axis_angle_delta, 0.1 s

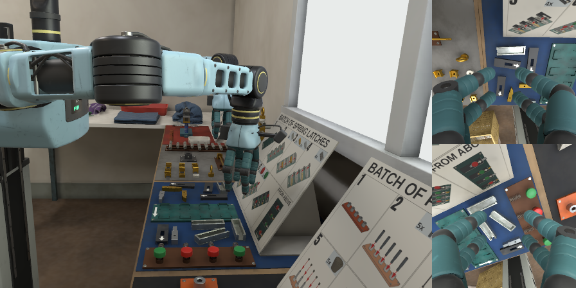R 511 -173 159, 0 0 -100, -41 -91 0, 46, tips 19 -29 131, 19 33 131, -19 33 131, -19 -33 131. L 506 197 189, 0 0 -100, 0 -100 0, 24, tips 19 21 129, 19 -19 129, -19 -19 129, -19 19 129. Base. Camera 371 -888 419, 11 97 -24, 99 -10 4

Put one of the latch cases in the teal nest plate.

right position: 0.2 1.0 -1.3; rotation: -0.01 -0.02 -1.00 9.5; gripper: 2.5; thumb: 0.0 1.2 0.0; index: 0.0 -1.2 0.0; middle: 0.0 -1.2 0.0; ring: 0.0 1.2 0.0
left position: 0.0 0.0 0.0; gripper: 0.1; thumb: 0.0 -0.6 -0.1; index: 0.0 0.7 -0.2; middle: 0.0 0.7 -0.2; ring: 0.0 -0.7 -0.2
base: 0.0 0.0 0.0
